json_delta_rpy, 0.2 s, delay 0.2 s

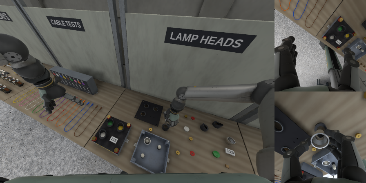R 459 -251 120, -1 0 -100, -87 -49 1, 44, tips 0 -32 145, 23 20 147, 0 30 147, -23 19 146. L 425 381 390, -1 0 -100, 17 -98 0, 126, tips 0 76 145, 23 -74 147, 0 -74 147, -23 -74 147. Base. Camera 136 0 802, 69 -1 -73, -1 -100 0

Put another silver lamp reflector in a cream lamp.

{"right": {"position": {"x": -27.2, "y": 28.7, "z": 2.3}, "rotation": {"roll": 0.5, "pitch": 0.3, "yaw": 8.1}, "grip": 0.23}, "left": {"position": {"x": -0.1, "y": 0.3, "z": 0.0}}}
